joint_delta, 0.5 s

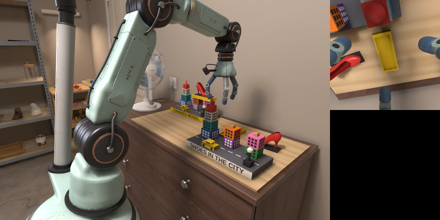R joints 1 11 83 1 76 -48, 476 -8 1078, -1 1 -100, 69 72 0, 93, tips 0 -55 146, 47 27 146, -47 27 147. Torso joints 199. Base. Camera -187 -481 1275, 58 76 -30, 79 -61 -1

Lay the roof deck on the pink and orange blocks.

R502638417498442160501t500500500i500500500m500500500 B500500500
